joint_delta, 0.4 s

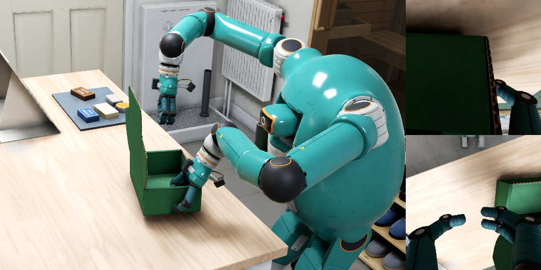R joints 88 74 -67 116 98 -79 -28, 435 -192 127, 10 16 -98, -1 99 16, 24, tips 0 -21 129, 12 20 131, -12 20 131. L joints 82 55 -77 126 48 -84 1, 463 125 40, 53 2 -85, 2 100 3, 4, tips 0 19 131, 12 -2 129, -12 -2 128. Torso joints 477. Base. Camera 761 1395 900, -25 -86 -44, -97 24 7

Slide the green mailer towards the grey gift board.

R498501500499500501497501t500500500i500500500m500500500 L500499500499500501500496t500485494i500511492m500516484 B501481511
